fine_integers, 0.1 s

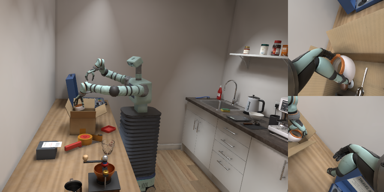R 502 -138 397, 0 0 -100, 100 0 0, 34, tips 12 16 104, 18 62 105, 3 62 105. L 606 96 189, -12 12 -98, -70 69 17, 68, tips 13 0 106, 18 -81 106, 3 -80 106. Base. Camera 710 1990 733, -35 -91 -21, -94 33 9
50186,-13797,39733,-22208,-22192,10,3372,1226,1611,10441,1756,6240,10505,342,6246,10507,60564,9563,18936,11814,-28292,-2490,6762,1268,-23,10578,1791,-8057,10618,300,-8033,10565,0,0,0

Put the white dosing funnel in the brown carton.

50180,-13786,39735,-22209,-22193,29,3410,1242,1562,10431,1838,6189,10541,345,6294,10534,60545,9621,18907,11813,-28294,-2492,5302,1367,-1203,10678,1591,-7157,10718,400,-7533,10665,2,4,5
